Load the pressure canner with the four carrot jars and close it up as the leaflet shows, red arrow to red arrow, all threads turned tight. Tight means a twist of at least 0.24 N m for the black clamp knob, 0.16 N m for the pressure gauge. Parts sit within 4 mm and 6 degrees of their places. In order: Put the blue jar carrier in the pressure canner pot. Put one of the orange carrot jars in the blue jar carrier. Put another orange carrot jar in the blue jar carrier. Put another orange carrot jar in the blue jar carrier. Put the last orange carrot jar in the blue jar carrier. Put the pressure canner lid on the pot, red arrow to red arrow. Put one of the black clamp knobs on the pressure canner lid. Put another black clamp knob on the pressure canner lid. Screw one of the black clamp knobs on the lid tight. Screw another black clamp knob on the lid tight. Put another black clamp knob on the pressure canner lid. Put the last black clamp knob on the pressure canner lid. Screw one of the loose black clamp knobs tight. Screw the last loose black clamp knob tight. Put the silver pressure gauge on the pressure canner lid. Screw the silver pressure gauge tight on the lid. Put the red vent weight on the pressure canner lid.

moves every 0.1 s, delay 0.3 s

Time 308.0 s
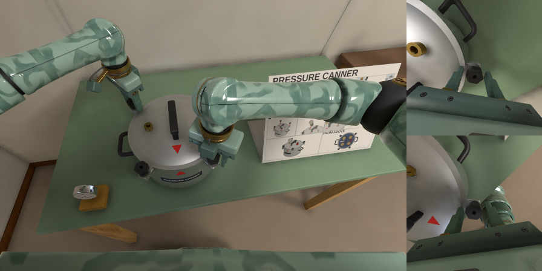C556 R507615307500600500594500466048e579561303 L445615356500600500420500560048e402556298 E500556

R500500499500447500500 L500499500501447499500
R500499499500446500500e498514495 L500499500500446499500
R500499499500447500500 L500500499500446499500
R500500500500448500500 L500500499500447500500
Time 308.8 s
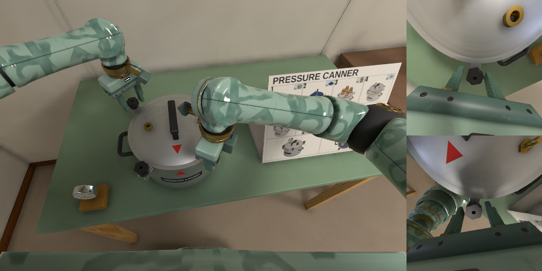C556 R507615307500600500533500594048e578572299 L445615356499600500443500418048e401550299 E500556

R500499500500500500460 L500500499500500500460
R500499499500500500460 L500500499501501500460
R500500500500500500465 L500499499500501500460
L500499500500500500490
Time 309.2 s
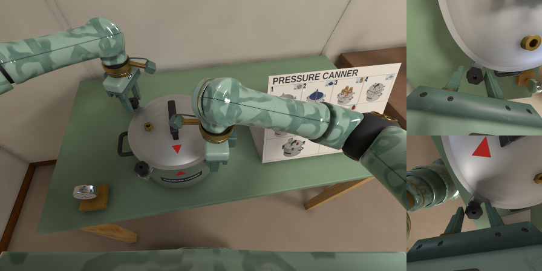C556 R507615307500600500498500600048e577575298 L445615356499600500476500403048e402548299 E500556

R501500500500501500500 L500499500501500500490
R501500500500514500500 L500499500500514500490
R501500500500533500500 L500499500500535500500
R501500500500546500500 L500499500500548500500
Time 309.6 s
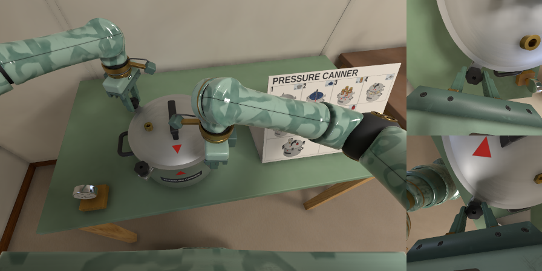C556 R507615307500600500498500600034e577575298 L445615356499600500476500403035e401548299 E500556

R501500500500551500500e502488505 L501499500500552500500
R501499500501552500500 L501499501500552500500
R501499500501551500500 L501499501500551500500
R501499500500551500500e501488505 L501499501500552500500
